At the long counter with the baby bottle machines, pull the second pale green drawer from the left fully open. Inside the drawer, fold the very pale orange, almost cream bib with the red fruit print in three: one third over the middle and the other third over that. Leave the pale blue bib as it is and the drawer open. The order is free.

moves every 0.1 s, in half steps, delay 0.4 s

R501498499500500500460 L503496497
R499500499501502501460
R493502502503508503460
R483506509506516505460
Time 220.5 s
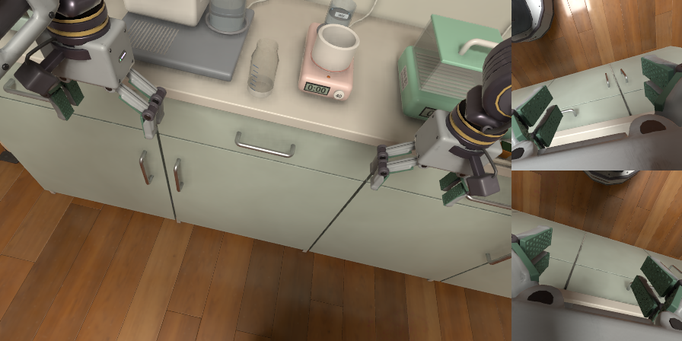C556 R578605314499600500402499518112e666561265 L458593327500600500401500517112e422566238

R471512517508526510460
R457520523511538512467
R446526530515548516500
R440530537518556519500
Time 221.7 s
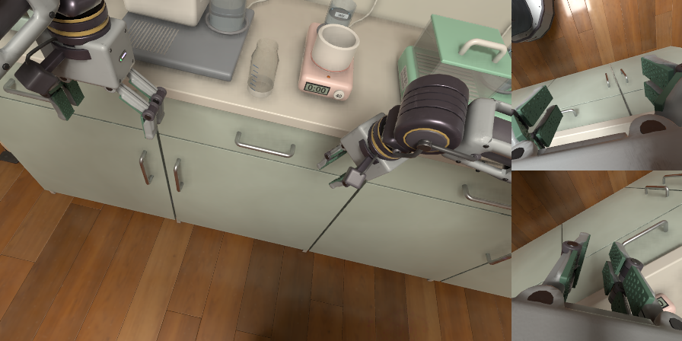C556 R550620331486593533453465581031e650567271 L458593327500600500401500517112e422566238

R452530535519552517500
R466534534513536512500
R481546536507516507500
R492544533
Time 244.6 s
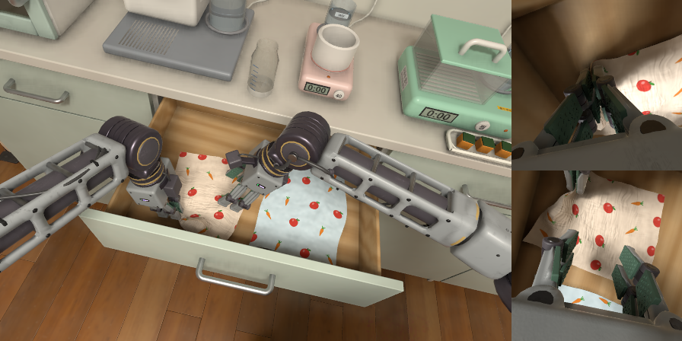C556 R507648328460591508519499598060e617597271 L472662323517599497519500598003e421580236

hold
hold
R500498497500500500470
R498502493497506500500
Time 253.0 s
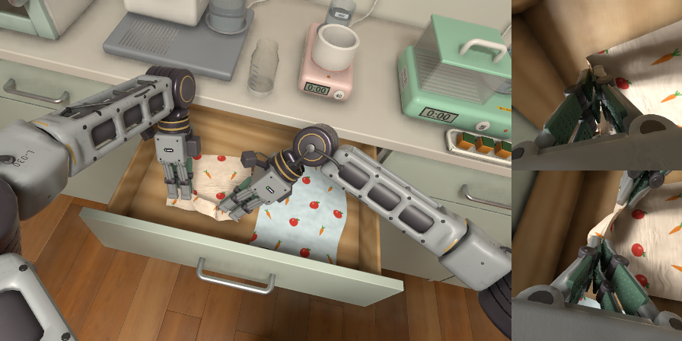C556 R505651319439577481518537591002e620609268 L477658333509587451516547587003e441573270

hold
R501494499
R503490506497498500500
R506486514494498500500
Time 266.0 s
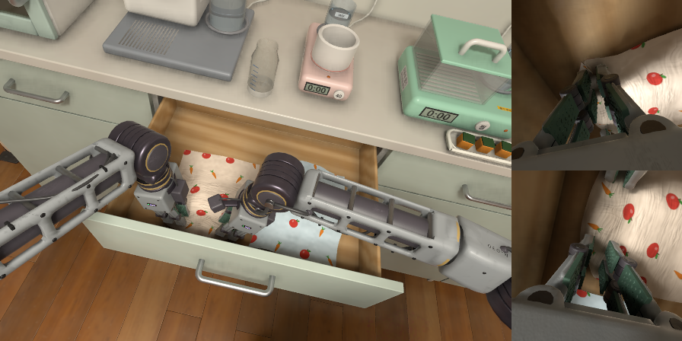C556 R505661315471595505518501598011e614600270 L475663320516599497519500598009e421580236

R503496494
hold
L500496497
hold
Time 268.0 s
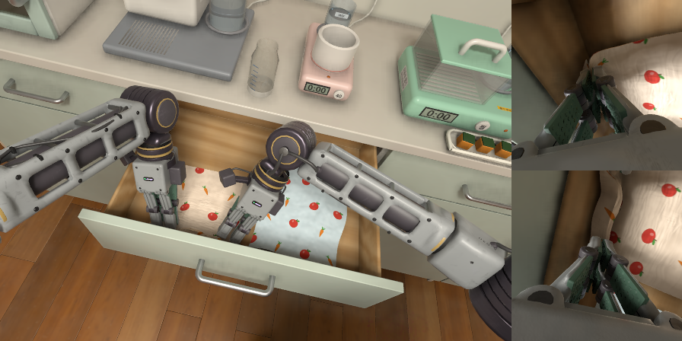C556 R506651308461584463517546587000e609603268 L472652314508587451517547587003e428573253

hold
hold
hold
hold
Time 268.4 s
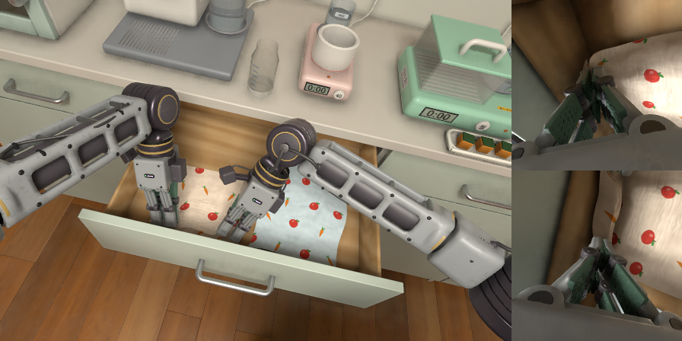C556 R506650308461584462517547587000e609602268 L472652314508587451517547587003e428573253

R499494504503500500520
R498490511507500498536
R496490513511500497500
R496492510513500498500
R496494504508500500500
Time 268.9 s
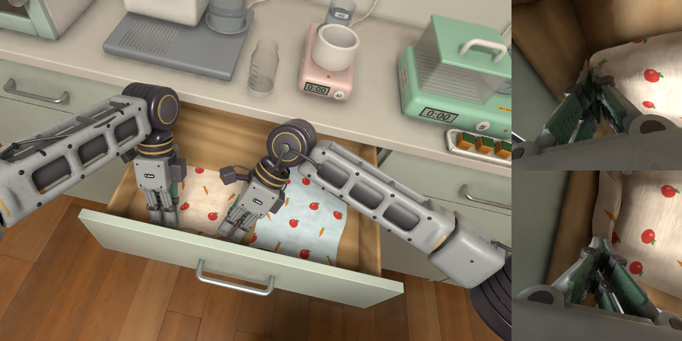C556 R506651308461584463517546587000e608602268 L472652314508587451517547587003e428574253

hold
hold
hold
R500498500506500503464
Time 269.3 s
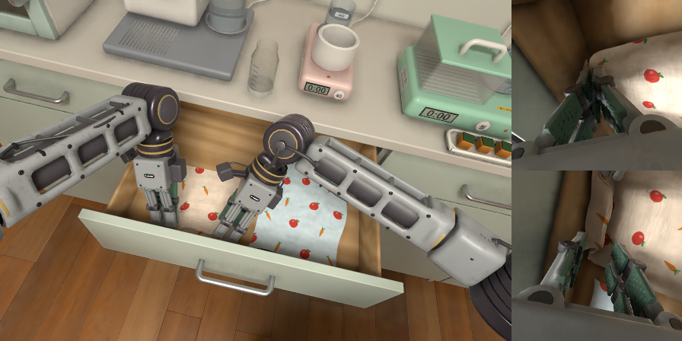C556 R505649311463587469517540590036e607600268 L472652314508587451517547587003e428573253

R496498504513500504500
R491500510523502505500
R485502513530504506500
R484506515533504508500
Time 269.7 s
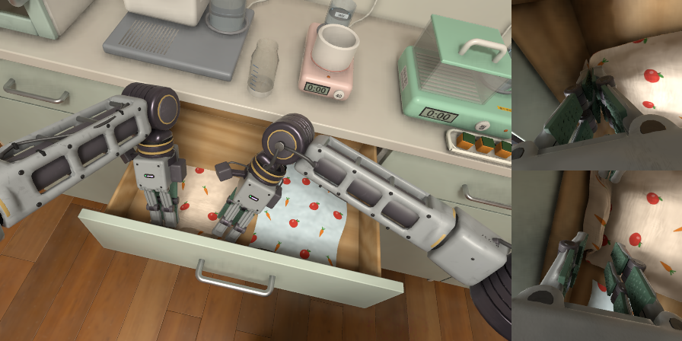C556 R504650312462588471517538591035e608600268 L472652314508587451517547587003e428574253

R481512515533504511500
R482522516533502511500
R484530512530502511500
R489530506520502508500
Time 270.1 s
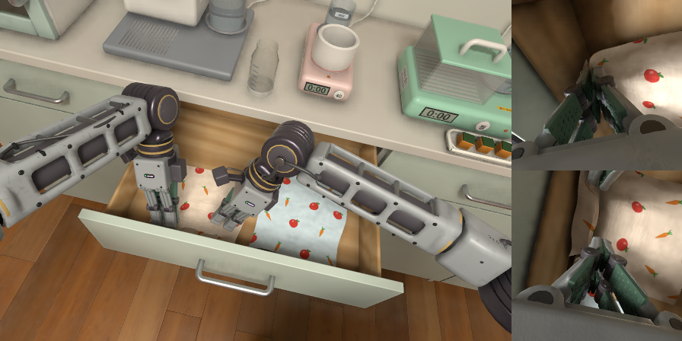C556 R501651315458590489518520596000e613600269 L472652314508587451517547587003e428573253

R494528500509500505500
R499524499
R503520500 L501496499
R505508507 L503496506
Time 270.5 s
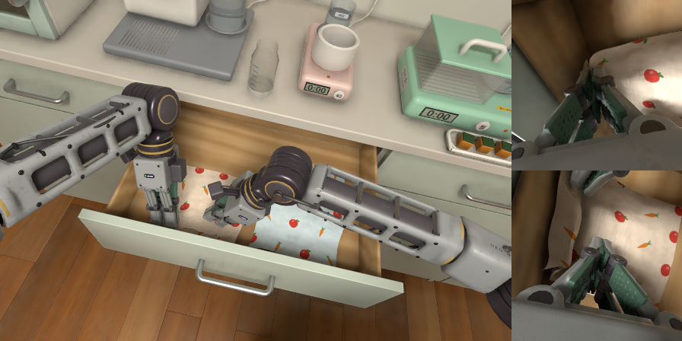C556 R497657318452587509519501598000e617604269 L472652314508587451517547587003e428574253

R508504515 L505498515
R510504528 L508500526
R512504535 L511498532
R513504539 L510496536
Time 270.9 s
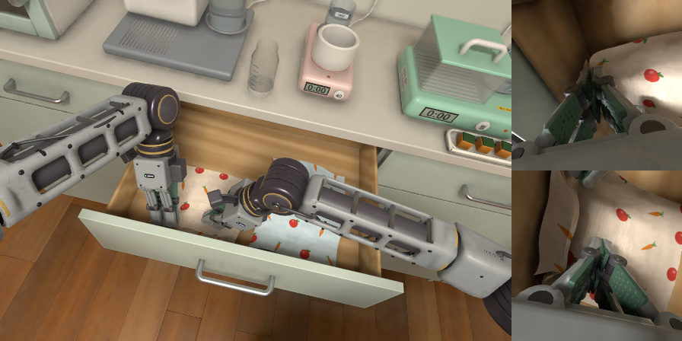C556 R497660318450586509519500598000e616605269 L472652314508587451517547587003e429573253

R515504540 L510496536
R513504539 L512496535
R512504535 L511496532503500500500
R510504528 L508498524
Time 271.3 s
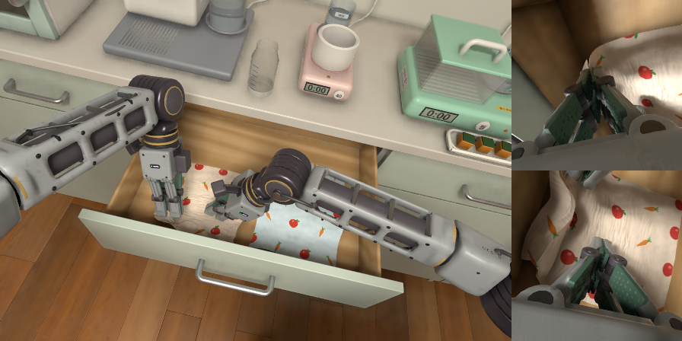C556 R499660325450586509519500598000e614605269 L474652321508587451517547586003e433572260

R509502519 L505498515
R506492508
R504476501 L501496501
R502452491500500497500
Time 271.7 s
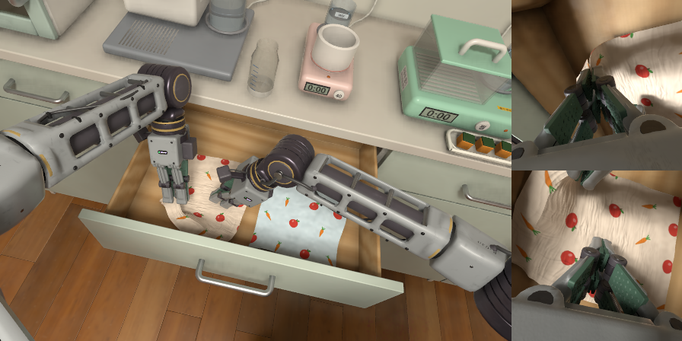C556 R501661333451586509519500598000e611604268 L476652328508587451517547587003e437572265

R505436483500500494500
R508434464499500489500
R509444446498500485500
R507464430496500483500
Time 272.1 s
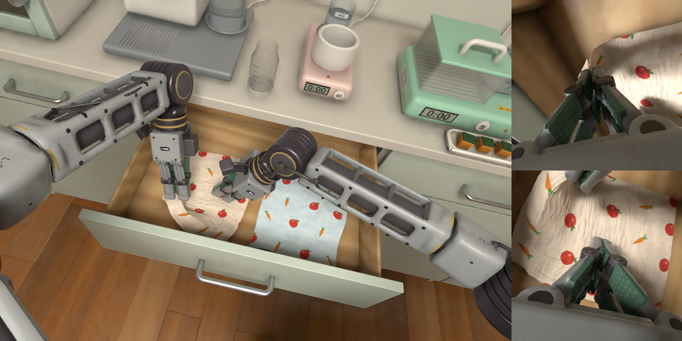C556 R501656334452587509519500598000e611601269 L476652330508587452517547587003e438572266

R506484425495500485500
R504494439498500487500
R504498460498500490500
R502498480
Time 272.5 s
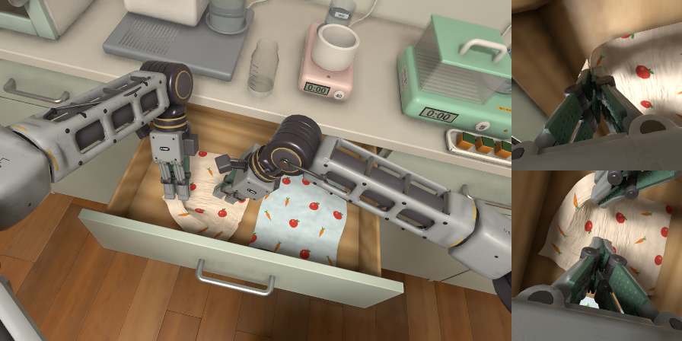C556 R502645323460591508519499598000e615594271 L476652329508587452517547587003e438572266

hold
hold
R499510499 L501496496503500500500
R497526500500500503500 L498496493507500498500
